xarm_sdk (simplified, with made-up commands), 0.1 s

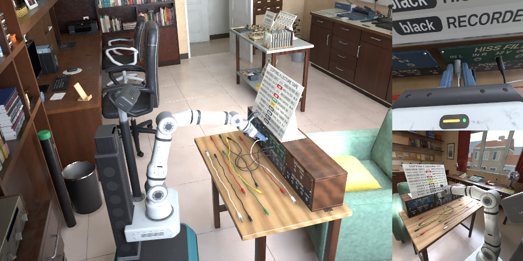R 681 132 881, 73 13 -67, 17 -99 -1, 20. Camera 257 -1567 1862, 3 88 -47, 100 -7 -7
arm.set_servo_cartesian([681.4, 131.8, 880.8, -179.5, -48.0, 9.1])
arm.set_gripper_position(153)

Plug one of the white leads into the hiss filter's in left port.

arm.set_servo_cartesian([681.7, 131.6, 880.5, -179.8, -48.3, 9.4])
arm.set_gripper_position(201)
